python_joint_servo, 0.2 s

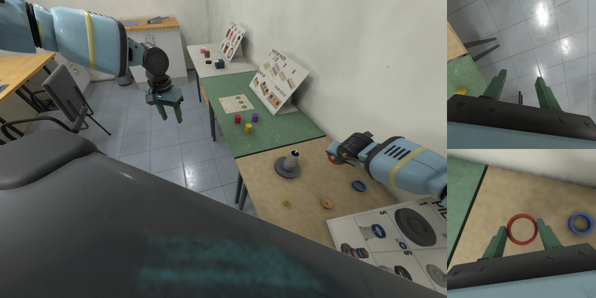R joints 89 29 -107 64 -126 52 77, 665 -288 87, 53 -20 -82, -36 -93 0, 56. L joints -34 130 26 100 116 -63 34, 449 389 260, 0 0 -100, -10 99 0, 55. Torso joints 508. Camera 96 29 629, 59 24 -77, 38 -92 0
right.servo_j([1.552, 0.500, -1.872, 1.110, -2.200, 0.905, 1.343])
right.gripper.move(0.056)
left.servo_j([-0.592, 2.276, 0.459, 1.748, 2.028, -1.098, 0.591])
left.gripper.move(0.055)
torso.move(0.508)

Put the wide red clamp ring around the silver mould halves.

right.servo_j([1.632, 0.469, -1.833, 1.149, -2.149, 1.017, 1.322])
right.gripper.move(0.048)
left.servo_j([-0.590, 2.276, 0.459, 1.750, 2.027, -1.098, 0.592])
